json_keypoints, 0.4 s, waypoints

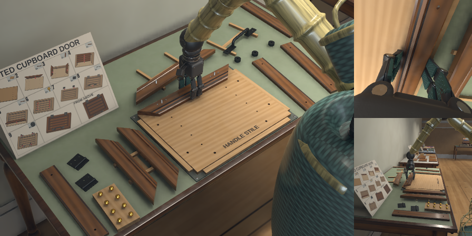R 791 -145 40, 0 0 -100, 100 -3 0, 58. Base. Camera -317 858 1361, 54 -46 -70, -64 -77 1
{"arm": {"points": [791.5, -145.1, 159.5, 752.3, -144.2, 39.6, 830.0, -146.3, 39.4]}, "base": [0.0, 0.0, 0.000]}

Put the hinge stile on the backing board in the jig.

{"arm": {"points": [789.7, -144.4, 151.0, 757.4, -143.8, 30.8, 823.2, -145.1, 31.1]}}
